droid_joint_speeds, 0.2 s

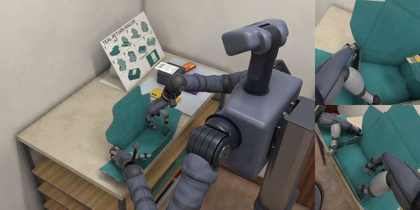R joints 47 23 -58 119 41 -94 39, 431 -7 954, -16 -6 -99, 82 55 -16, 30, tips 15 22 125, 24 67 126, 6 66 125, -10 41 66, -21 39 59. L joints -5 39 -25 113 42 -26 64, 468 118 870, 16 -85 -49, -97 -22 7, 96, tips 21 38 105, 22 -130 107, 4 -130 108, -12 -131 104, -30 -124 84. Torso joints 740. Base. Camera -254 873 1980, 48 -61 -64, -78 -62 0

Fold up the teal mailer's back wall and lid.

[-0.37, 0.99, 0.58, 0.10, 1.07, 1.45, -2.15, 0.78, 0.000, 0.014, 0.000, 0.000, -0.013, 0.000, 0.000, -0.009, 0.000, 0.000, -0.005, 0.003, 0.004, 0.000, 0.000, 0.02, 0.02, -0.03, -0.05, 0.04, 0.06, -0.03, 0.00, -0.014, -0.005, 0.004, 0.000, 0.000, 0.000, 0.000, 0.000, 0.000, 0.000, 0.000, 0.000, -0.004, -0.003, -0.005, 0.012, 0.000, 0.000, 0.00]
